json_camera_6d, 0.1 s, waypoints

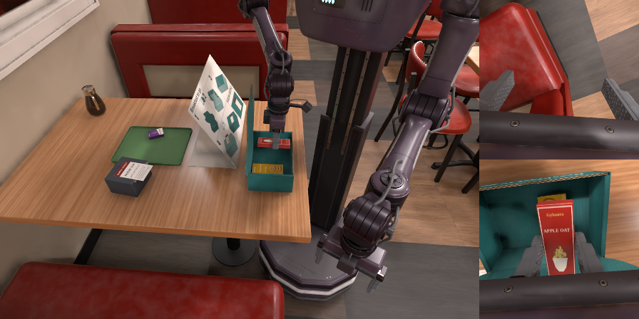R 123 -62 1027, 1 76 65, -13 64 -76, 38. L 237 256 687, 4 72 69, 81 38 -44, 110. Base. Camera 835, -4 -72 -69
{"right": {"position": [0.123, -0.062, 1.027], "rotation": [0.992, 0.076, -0.103, -0.128, 0.643, -0.755], "gripper": 0.038}, "left": {"position": [0.237, 0.256, 0.687], "rotation": [0.578, -0.585, 0.569, 0.815, 0.378, -0.440], "gripper": 0.110}, "base": [0.000, 0.000, 0.000]}

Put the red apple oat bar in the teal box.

{"right": {"position": [0.117, -0.078, 1.104], "rotation": [0.994, 0.052, -0.097, -0.106, 0.692, -0.714], "gripper": 0.033}, "left": {"position": [0.237, 0.256, 0.687], "rotation": [0.578, -0.584, 0.570, 0.815, 0.377, -0.440], "gripper": 0.110}, "base": [0.000, 0.000, 0.000]}
